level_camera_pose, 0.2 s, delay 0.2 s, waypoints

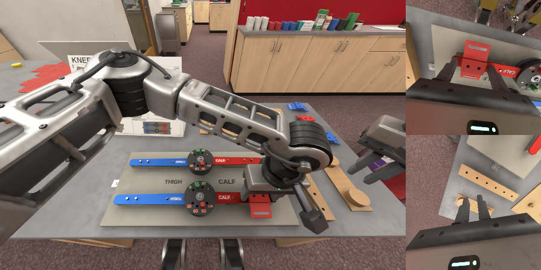R 350 275 141, 0 100 0, -64 0 77, 19. L 148 368 126, 0 100 0, -100 0 1, 70. Base. Head 0 47. Camera 427, 0 73 68, 100 0 0
R588569285500600500436500577019 L537592281500600500400500501070 B500500500 E500500

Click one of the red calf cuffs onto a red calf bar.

R587569285500600500436500577019 L537593281499600500400499500041
